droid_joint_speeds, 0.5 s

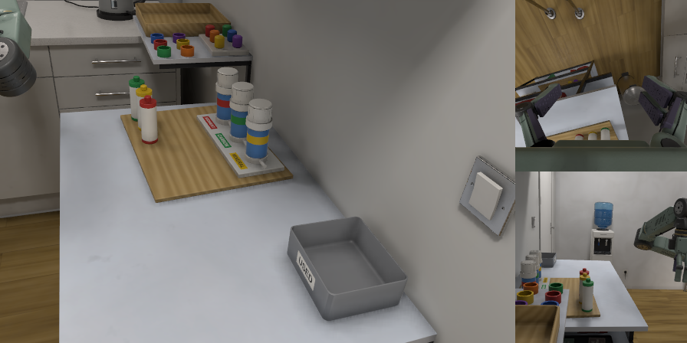R joints -7 103 -62 104 -69 113 -62, 441 373 185, 0 0 -100, 0 100 0, 120. Torso joints 612. Base. Camera 1014 -891 652, 9 84 -53, 100 -5 8

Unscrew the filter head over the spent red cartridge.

[0.34, 0.20, -0.14, -0.06, 0.13, -0.17, -0.05, 0.32, -0.002, 0.000, 0.000, 0.000]
